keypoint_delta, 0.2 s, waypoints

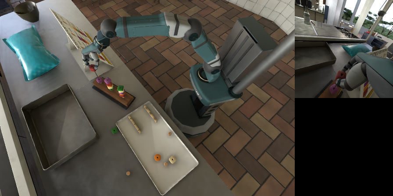R -295 603 483, -10 94 -32, -95 1 32, 14, tips 15 28 124, 15 68 125, 7 45 62. Camera 810, -1 90 44, 100 1 0

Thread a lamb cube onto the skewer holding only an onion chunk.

R497500503487500505513500496t501509498i501491497m500500500
